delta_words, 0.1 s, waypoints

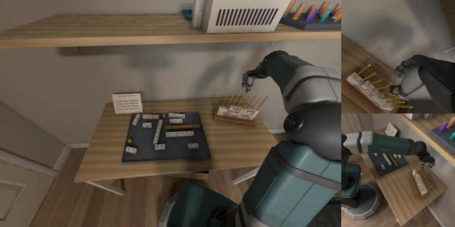R 443 400 553, 15 99 -1, 19 -2 98, 35, tips 15 22 125, 24 72 126, 6 72 125. Base. Head 26 49. Camera 1437, 0 75 66, 100 0 0

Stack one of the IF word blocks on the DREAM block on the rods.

R left 25 up 2 away 1 tipright 1 close 1t499500500i500500500m501500500 B500500500
